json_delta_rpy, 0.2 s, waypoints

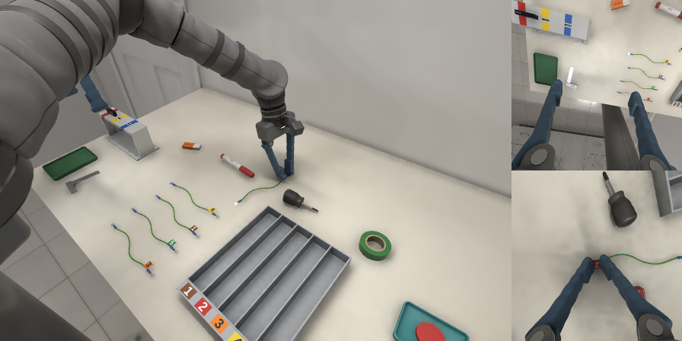R 535 -416 19, -12 -20 -97, -83 56 -1, 13. L 415 30 262, 0 0 -100, -37 -93 0, 124. Camera -29 -521 529, 71 24 -66, 27 -96 -5

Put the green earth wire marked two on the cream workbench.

{"right": {"position": {"x": -0.1, "y": -0.1, "z": 0.1}, "grip": 0.32}}
